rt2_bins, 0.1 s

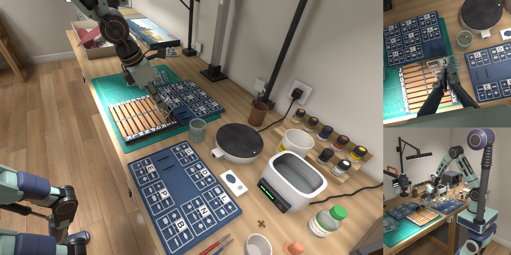R 572 12 935, 37 -1 -93, 0 -100 1, 3. Base. Camera 358 -509 1338, 42 60 -68, 85 -52 6

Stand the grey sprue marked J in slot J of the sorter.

0 132 147 128 128 114 128 255 128 128 128
